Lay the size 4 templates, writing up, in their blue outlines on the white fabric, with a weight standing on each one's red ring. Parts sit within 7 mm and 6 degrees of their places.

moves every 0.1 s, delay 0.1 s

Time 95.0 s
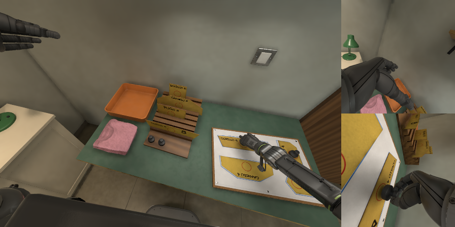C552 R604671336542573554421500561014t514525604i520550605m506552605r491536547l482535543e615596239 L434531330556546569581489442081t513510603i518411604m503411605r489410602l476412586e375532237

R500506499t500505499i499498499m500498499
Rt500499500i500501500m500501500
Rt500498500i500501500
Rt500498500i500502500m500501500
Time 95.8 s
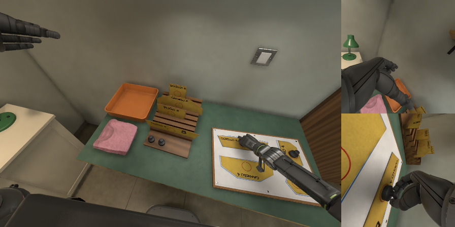C552 R604674336542573554421500561024t513520604i520556605m506558605r491536547l482535543e614598239 L434531330556546569581489442081t513510603i518411604m503411605r489410602l476412586e375532237

Rr500499503l500499503
Rr500500502l501499505
Rr500501503
Rl501499503
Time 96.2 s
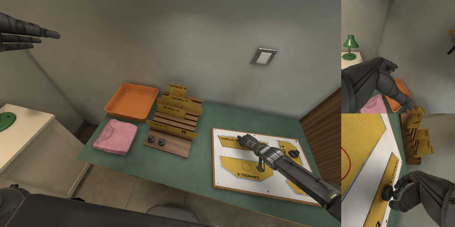C552 R604674336542573554421500561032t513517604i520562605m506562605r492534551l482533548e614598239 L434531330556546569581489442081t513510603i518411604m503411605r489410602l476412586e375532237

hold
Rr500500501
hold
Rr500499501
hold
hold
Rr500500501
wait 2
R499495498
R497489496
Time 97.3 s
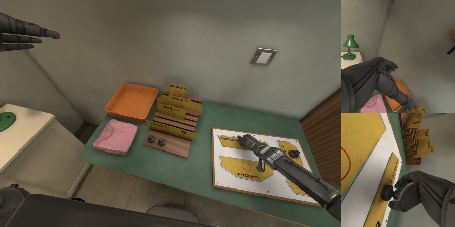C552 R604674336542573554421500561033t513517604i520562605m506562605r492534555l482533550e614598239 L434531330556546569581489442081t513510603i518411604m503411605r489410602l476412586e375532237

R490480494500499500500
R480473493500496500500t500498500i500502500m500502500
R462473493499492500500
R446476494498488499500
